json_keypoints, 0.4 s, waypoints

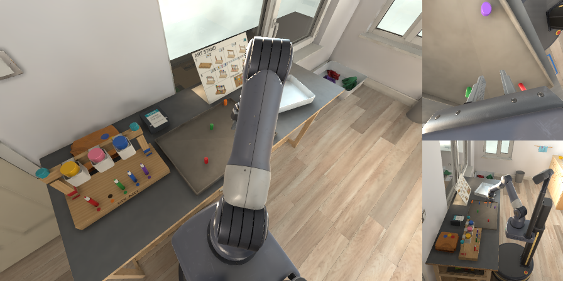R 434 -282 96, 1 25 -97, -94 33 7, 36. Base. Camera 4 114 784, 51 -31 -80, -52 -86 0
{"arm": {"points": [432.7, -311.9, 212.4, 460.1, -290.9, 94.2, 407.7, -272.7, 98.3]}, "base": [0.0, 0.0, 0.000]}

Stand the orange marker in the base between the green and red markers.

{"arm": {"points": [416.1, -402.1, 198.4, 472.7, -398.3, 89.1, 442.2, -351.7, 89.1]}, "base": [0.1, -0.1, 0.000]}
